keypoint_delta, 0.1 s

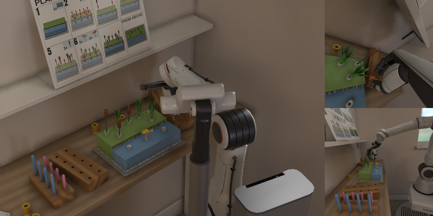R 43 1194 1679, 14 99 6, -7 -5 100, 29, tips 21 42 176, 33 92 178, 9 91 178, -14 57 94, -31 55 85. Base. Camera 1292, 0 58 81, 100 0 0

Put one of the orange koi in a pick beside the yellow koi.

R498503500499501505500501496t500500500i500500500r500500499l500500500 B500500500
